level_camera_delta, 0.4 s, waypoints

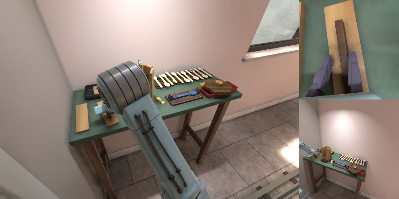R -239 528 591, -37 72 59, 85 1 52, 29. Base. Head -21 38. Camera 1593, 0 61 79, 100 0 0

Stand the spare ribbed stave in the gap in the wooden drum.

R498503499500500500500 B500500500 E501500
